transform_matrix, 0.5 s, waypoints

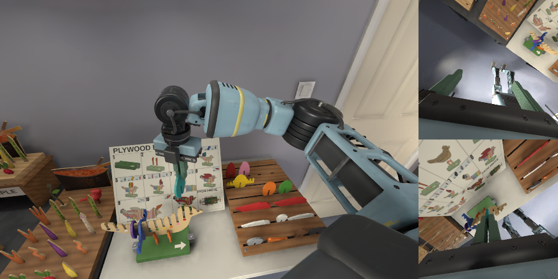R 489 -140 262, 1 0 -100, -71 -71 -1, 5. L 344 304 460, 0 0 -100, 0 -100 0, 110. Base. Head -28 32. Camera 143 -43 600, 74 -40 -53, -48 -88 0
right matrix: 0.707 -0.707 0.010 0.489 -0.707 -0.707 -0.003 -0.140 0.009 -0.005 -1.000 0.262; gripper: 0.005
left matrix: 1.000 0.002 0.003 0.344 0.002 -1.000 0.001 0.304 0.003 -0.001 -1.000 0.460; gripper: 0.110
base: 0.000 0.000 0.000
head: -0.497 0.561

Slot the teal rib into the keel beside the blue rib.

right matrix: 0.914 -0.406 0.014 0.502 -0.406 -0.914 0.003 -0.045 0.012 -0.008 -1.000 0.246; gripper: 0.000
left matrix: 1.000 0.001 0.001 0.344 0.001 -1.000 0.000 0.304 0.001 0.000 -1.000 0.460
